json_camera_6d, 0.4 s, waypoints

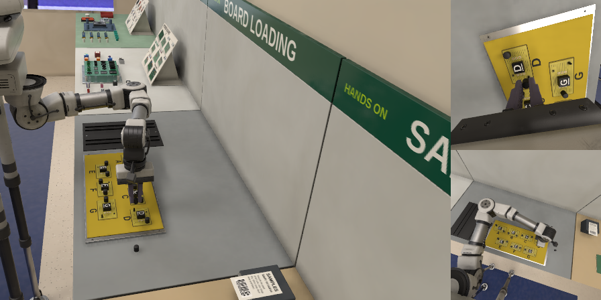R -288 156 1347, -8 87 48, -95 8 -30, 14. Base. Camera 1729, 9 -87 -48
{"arm": {"position": [-0.288, 0.156, 1.347], "rotation": [0.295, 0.479, -0.826, -0.952, 0.076, -0.296], "gripper": 0.014}, "base": [0.000, 0.000, 0.000]}

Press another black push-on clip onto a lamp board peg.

{"arm": {"position": [-0.296, 0.157, 1.355], "rotation": [0.295, 0.483, -0.824, -0.952, 0.072, -0.298], "gripper": 0.000}, "base": [0.000, 0.000, 0.000]}
